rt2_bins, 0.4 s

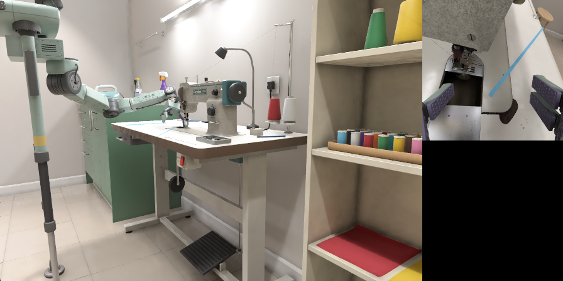R 742 -76 789, -24 -71 -66, -94 0 35, 110. Base. Camera 91 -1484 923, 52 84 -15, 85 -53 -1

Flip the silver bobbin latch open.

0 123 113 115 128 128 128 21 128 128 128
